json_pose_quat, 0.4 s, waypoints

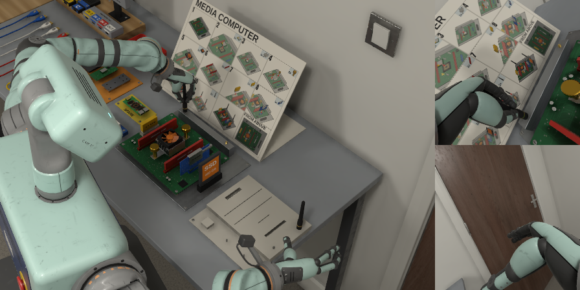R 440 -177 257, 72 60 -34, 67 -74 11, 81, tips 13 -10 103, 18 89 104, 3 90 105. L 493 498 84, -1 1 -100, -99 11 1, 0, tips 14 -34 104, 18 -47 105, 3 -46 105. Base. Camera -85 -733 1306, 34 61 -72, 88 -48 1
{"right": {"position": [0.440, -0.177, 0.257], "rotation": [0.162, -0.752, -0.326, -0.549], "gripper": 0.081, "thumb": [0.013, -0.010, 0.103], "index": [0.018, 0.089, 0.104], "middle": [0.003, 0.090, 0.105]}, "left": {"position": [0.493, 0.498, 0.084], "rotation": [0.001, 0.666, -0.746, -0.005], "gripper": 0.000, "thumb": [0.014, -0.034, 0.104], "index": [0.018, -0.047, 0.105], "middle": [0.003, -0.046, 0.105]}, "base": [0.000, 0.000, 0.000]}

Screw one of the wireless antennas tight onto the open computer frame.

{"right": {"position": [0.439, -0.176, 0.257], "rotation": [0.162, -0.752, -0.326, -0.550]}, "left": {"position": [0.495, 0.500, 0.084], "rotation": [0.002, 0.306, -0.952, -0.002], "thumb": [0.013, -0.042, 0.100], "index": [0.017, -0.041, 0.103], "middle": [0.004, -0.043, 0.104]}}
